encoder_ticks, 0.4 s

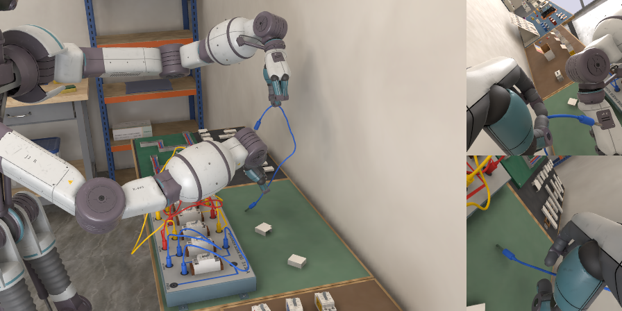R joints 62 2 -57 67 77 -62 -78, 722 271 124, 36 25 -90, -43 90 8, 12, tips 24 35 134, 26 81 135, 8 55 93. L joints 82 49 -56 80 99 -78 -34, 760 281 395, 1 -4 -100, -47 88 -3, 0, tips 24 -49 134, 28 -65 136, 9 -56 79. Torso joints 569. Base. Camera 1005 -1167 843, -24 89 -38, 97 24 -4
2755,2076,1397,2810,2919,1339,1155,12,24,35,134,26,81,135,8,55,93,2986,2605,1407,2963,3171,1156,1666,0,24,-49,134,28,-65,136,9,-56,79,569,0,0,2048

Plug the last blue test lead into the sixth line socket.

2741,2070,1394,2791,2912,1357,1133,12,25,35,134,26,81,135,8,54,93,2994,2589,1407,2939,3163,1153,1660,0,29,-72,119,33,-44,120,9,-56,79,569,0,0,2048
